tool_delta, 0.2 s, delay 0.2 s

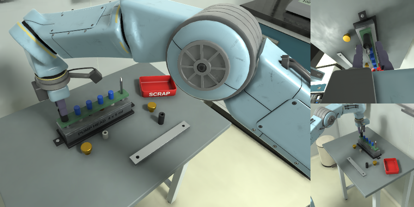R -198 405 379, 0 100 0, -58 0 81, 29. Camera 527, 6 69 72, 100 -8 0

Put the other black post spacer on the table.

R500503514
